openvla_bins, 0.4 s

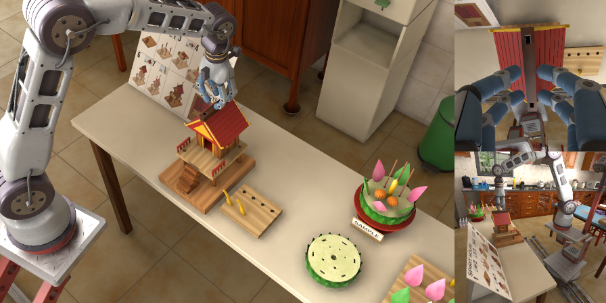R -29 -150 1282, -1 63 78, 74 53 -42, 18, tips 18 -18 145, 18 16 145, -18 17 145, -18 -16 146. Base. Camera 1997, 1 -64 -77

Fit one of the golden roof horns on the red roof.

129 106 88 130 117 110 25 128 132 127 128 122 126 128 122 126 128 134 126 128 128 128
